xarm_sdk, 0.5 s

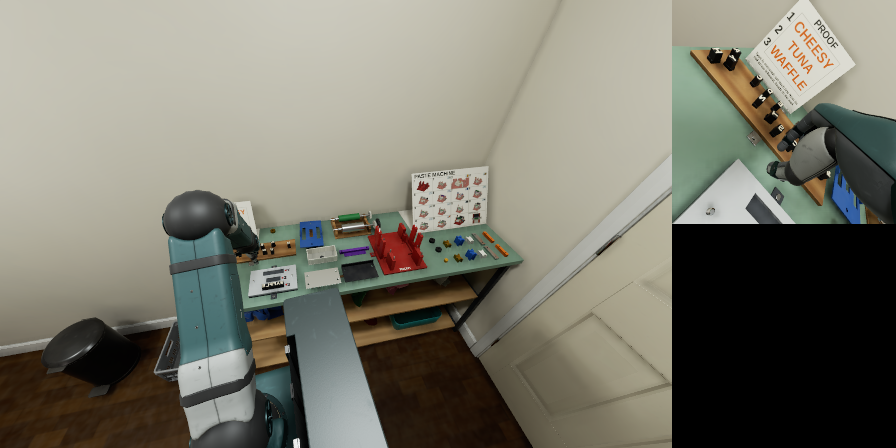R 83 -587 68, -5 0 -100, 9 -100 0, 10, tips 15 29 124, 15 65 126, 6 43 74. Base. Head -105 41. Camera -82 92 797, -20 -73 -66, -97 26 0
arm.set_servo_cartesian([83.2, -586.6, 67.9, -179.9, 2.9, 4.9])
arm.set_gripper_position(87)
arm.move_thumb(14.8, 29.1, 124.3)
arm.move_index(15.5, 64.5, 125.6)
arm.move_middle(6.5, 43.4, 74.2)
base.move(0.0, 0.0, 0.0)
head.move(-105.1, 41.3)

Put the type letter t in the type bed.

arm.set_servo_cartesian([96.8, -660.3, 69.8, -180.0, 5.4, 9.7])
arm.set_gripper_position(86)
arm.move_thumb(14.9, 29.1, 124.3)
arm.move_index(14.6, 64.0, 125.6)
arm.move_middle(6.5, 43.2, 74.2)
